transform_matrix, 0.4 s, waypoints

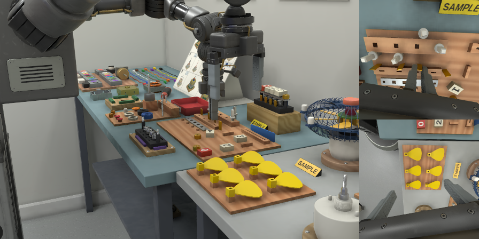R 450 -350 1074, 0 0 -100, 95 31 0, 110. L 567 79 889, 1 0 -100, -12 -99 0, 11. Base. Camera 69 -1175 1274, 28 92 -28, 95 -30 -3
right matrix: -0.309 0.951 0.001 0.450 0.951 0.309 0.005 -0.350 0.004 0.003 -1.000 1.074; gripper: 0.110
left matrix: 0.992 -0.122 0.007 0.567 -0.122 -0.992 0.003 0.079 0.006 -0.004 -1.000 0.889; gripper: 0.011
base: 0.000 0.000 0.000

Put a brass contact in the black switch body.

right matrix: -0.309 0.951 0.001 0.450 0.951 0.309 0.004 -0.350 0.004 0.003 -1.000 1.074
left matrix: 0.992 -0.122 0.007 0.555 -0.122 -0.992 0.003 0.072 0.006 -0.004 -1.000 0.929; gripper: 0.000
